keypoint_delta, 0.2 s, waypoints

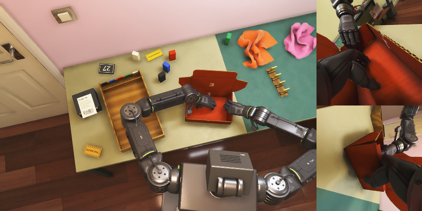R 310 1416 450, -7 81 58, -99 -10 2, 11, tips 13 31 103, 16 54 105, 3 53 105, -10 52 102, -23 50 92. L 180 1434 451, 1 100 1, -100 0 5, 63, tips 12 0 105, 18 -77 105, 3 -76 105, -11 -78 103, -23 -78 91. Base. Camera 1448, -4 95 31, 100 5 0

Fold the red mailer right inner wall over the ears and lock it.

R496522501498498499519502499t501513495i501488496m501495499r500495498l500498499 L499511500503501499494501499t500498500i500501500m500499501r500500500l500499500 B501500501
